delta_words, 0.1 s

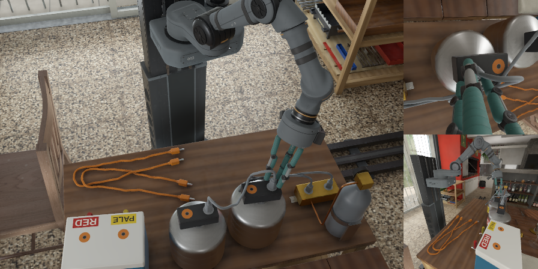R 224 1007 667, -25 91 -34, -55 -42 -72, 33. Base. Camera 1265, 1 77 63, 100 -1 0

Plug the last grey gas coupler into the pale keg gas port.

R right 1 down 1 tipaway 0 close 33 B500500500
